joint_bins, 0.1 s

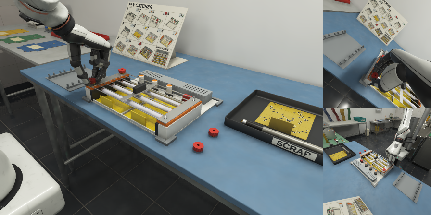R joints -25 -17 141 -35 28 34, 458 163 83, 0 0 -100, 99 11 0, 17, tips 22 47 176, 33 87 177, 9 84 177, -14 61 79, -31 60 72. Torso joints 416. Base. Camera 77 -471 380, 66 55 -50, 65 -76 1

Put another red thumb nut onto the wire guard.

120 130 126 107 143 160 3 128 128 128 128 128 128 128 128 128 128 128 128 128 128 128 128 128 128 128
